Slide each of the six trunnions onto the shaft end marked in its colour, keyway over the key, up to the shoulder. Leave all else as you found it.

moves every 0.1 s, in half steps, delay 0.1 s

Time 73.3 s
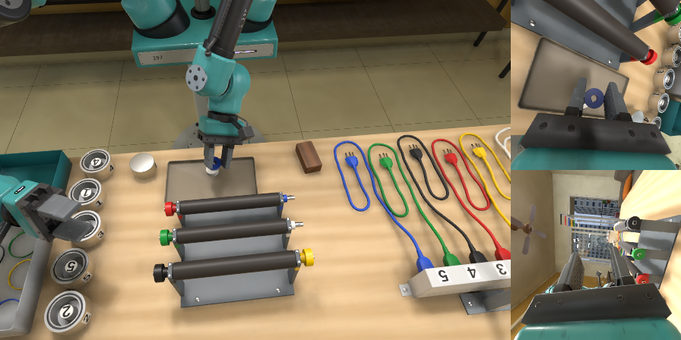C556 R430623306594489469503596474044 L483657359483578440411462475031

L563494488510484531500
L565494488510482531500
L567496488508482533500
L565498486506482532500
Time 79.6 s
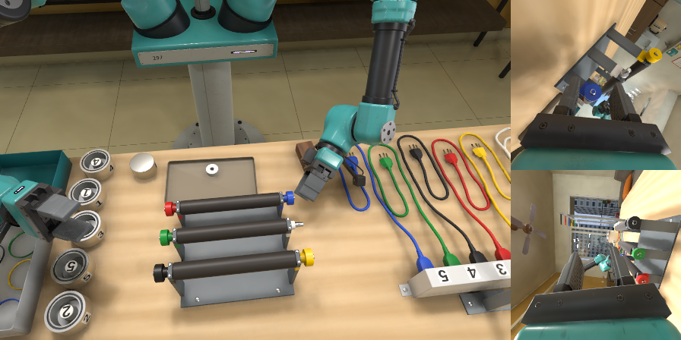C556 R430623306594489469503596474044 L531658339449544426503415448049

L460484528525484479500
L454486527525486479500
L446486529525486479500
L442488531525488477500
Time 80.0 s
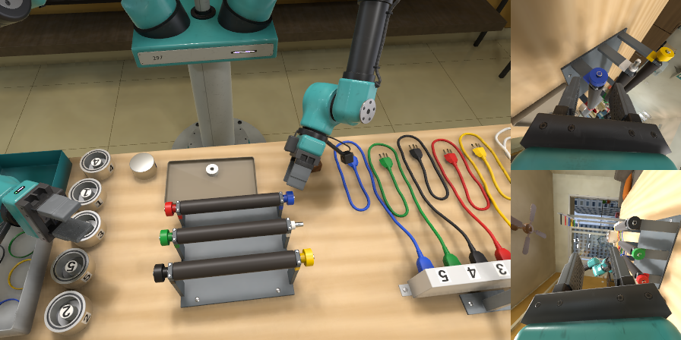C556 R430623306594489469503596474044 L524655345465563430499426433049

L438490530527490478500
L438494530525490477500
L436498532525490477500
L434498530528490476500
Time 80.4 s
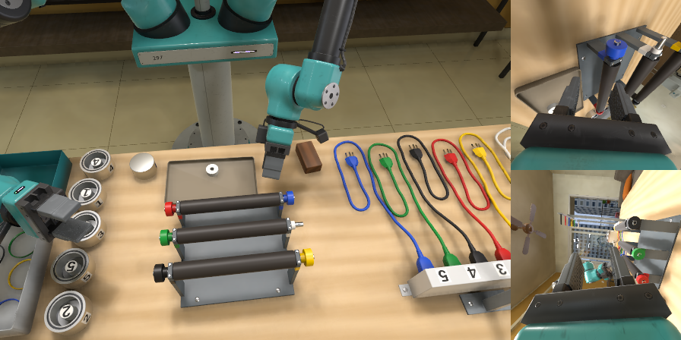C556 R430623306594489469503596474044 L511653351483580442494440420049

L438500528528492476500
L438502528525492477500
L440506528525490477500
L442512529527490478500
